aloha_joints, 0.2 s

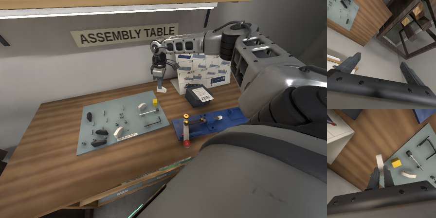R joints 94 52 -107 75 -84 78 162, 519 -360 964, 0 -1 -100, -65 76 -1, 13. L joints -11 134 59 80 113 -110 -146, 380 342 1440, 44 16 -88, -19 98 8, 110. Torso joints 469. Base. Head -39 48. Camera 102 -49 1340, 52 -42 -74, -62 -78 0
[-0.200, 2.335, 1.034, 1.392, 1.975, -1.912, -2.557, 1.00, 1.647, 0.904, -1.866, 1.305, -1.472, 1.356, 2.819, 0.12, 0.469, 0.000, 0.000, 0.000, -0.674, 0.836]

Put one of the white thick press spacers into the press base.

[-0.199, 2.335, 1.034, 1.393, 1.975, -1.912, -2.556, 1.00, 1.669, 1.085, -1.872, 1.515, -1.514, 1.361, 2.664, 0.00, 0.469, 0.000, 0.000, 0.000, -0.672, 0.837]
